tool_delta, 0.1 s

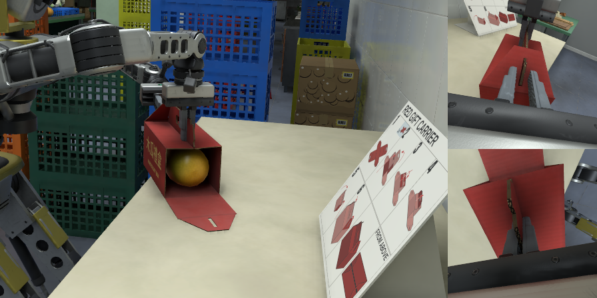R -69 340 1265, 0 100 0, -95 0 -32, 4. L -125 317 1435, 31 21 -93, -95 0 -32, 20. Base. Camera 1266, 1 28 96, 100 -5 0

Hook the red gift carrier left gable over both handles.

R499500498500500505496 L494500462500499500540
